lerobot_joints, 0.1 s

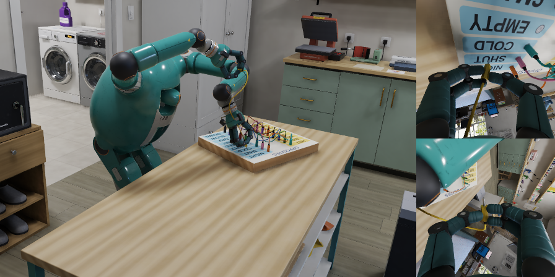R joints 122 86 -63 122 98 -48 9, 510 -75 379, 54 65 -53, 12 56 82, 5, tips 0 -13 130, 12 10 131, -12 10 131. L joints 116 22 -81 84 61 -87 -21, 569 -92 85, 51 6 -86, 28 93 23, 3, tips 0 12 130, 12 -10 132, -12 -5 129. Torso joints 396. Base. Camera 1097 -1614 705, -39 85 -35, 90 44 6
{"right_j1.pos": 122.4, "right_j2.pos": 86.0, "right_j3.pos": -62.6, "right_j4.pos": 122.0, "right_j5.pos": 98.1, "right_j6.pos": -48.4, "right_j7.pos": 9.3, "right_grip.pos": 4, "right_thumb_x.pos": 0.0, "right_thumb_y.pos": -12.7, "right_thumb_z.pos": 130.1, "right_index_x.pos": 11.5, "right_index_y.pos": 9.5, "right_index_z.pos": 131.1, "right_middle_x.pos": -11.5, "right_middle_y.pos": 9.7, "right_middle_z.pos": 130.6, "left_j1.pos": 115.8, "left_j2.pos": 21.7, "left_j3.pos": -80.8, "left_j4.pos": 84.1, "left_j5.pos": 60.5, "left_j6.pos": -86.6, "left_j7.pos": -20.5, "left_grip.pos": 2, "left_thumb_x.pos": 0.0, "left_thumb_y.pos": 12.4, "left_thumb_z.pos": 129.8, "left_index_x.pos": 11.5, "left_index_y.pos": -10.1, "left_index_z.pos": 131.6, "left_middle_x.pos": -11.5, "left_middle_y.pos": -5.1, "left_middle_z.pos": 129.5, "t1.pos": 395.5, "forward.pos": 0.0, "left.pos": 0.0, "turn_left.pos": 0.0}

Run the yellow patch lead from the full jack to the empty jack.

{"right_j1.pos": 120.2, "right_j2.pos": 89.5, "right_j3.pos": -60.8, "right_j4.pos": 118.8, "right_j5.pos": 104.6, "right_j6.pos": -49.0, "right_j7.pos": 0.5, "right_grip.pos": 0, "right_thumb_x.pos": 0.0, "right_thumb_y.pos": 3.3, "right_thumb_z.pos": 119.1, "right_index_x.pos": 11.5, "right_index_y.pos": -3.5, "right_index_z.pos": 123.1, "right_middle_x.pos": -11.5, "right_middle_y.pos": -3.3, "right_middle_z.pos": 122.6, "left_j1.pos": 112.9, "left_j2.pos": 29.7, "left_j3.pos": -76.0, "left_j4.pos": 97.2, "left_j5.pos": 64.4, "left_j6.pos": -86.2, "left_j7.pos": -17.6, "left_grip.pos": 0, "left_thumb_x.pos": 0.0, "left_thumb_y.pos": 7.9, "left_thumb_z.pos": 127.5, "left_index_x.pos": 11.5, "left_index_y.pos": -4.1, "left_index_z.pos": 128.2, "left_middle_x.pos": -11.5, "left_middle_y.pos": -4.7, "left_middle_z.pos": 129.3, "t1.pos": 395.5, "forward.pos": -0.1, "left.pos": 0.0, "turn_left.pos": 0.0}
